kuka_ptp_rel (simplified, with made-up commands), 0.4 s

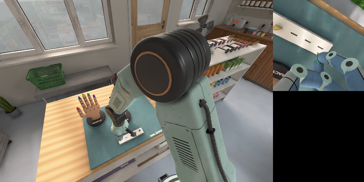R joints -18 19 126 -5 27 -68, 350 123 77, 0 0 -100, 0 100 0, 12, tips 0 26 99, 7 4 147, -7 4 147. Torso joints 276. Base. Camera 47 174 712, 66 -32 -68, -44 -90 0

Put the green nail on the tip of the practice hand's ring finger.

PTP_REL {A1 3.68, A2 -8.48, A3 -4.95, A4 1.56, A5 13.13, A6 -5.48}
GRIP(0.0)
